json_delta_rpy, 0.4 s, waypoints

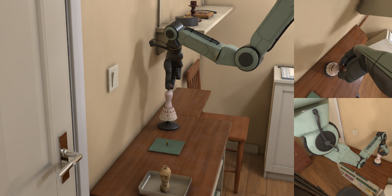R 624 -139 209, -4 34 -94, 11 -93 -34, 17, tips 19 37 148, 31 74 150, 8 74 150, -14 51 67. Camera 219 1504 713, 28 -90 -32, -95 -30 1

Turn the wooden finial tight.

{"arm": {"position": {"x": -0.2, "y": -0.6, "z": 0.2}, "rotation": {"roll": 0.0, "pitch": 0.1, "yaw": 2.3}, "grip": 0.17, "thumb": {"thumb_x": 0.0, "thumb_y": -1.2, "thumb_z": 0.0}, "index": {"index_x": 0.0, "index_y": 1.0, "index_z": 0.0}, "middle": {"middle_x": 0.0, "middle_y": 1.1, "middle_z": 0.0}, "ring": {"ring_x": 0.0, "ring_y": -0.8, "ring_z": 0.6}}}
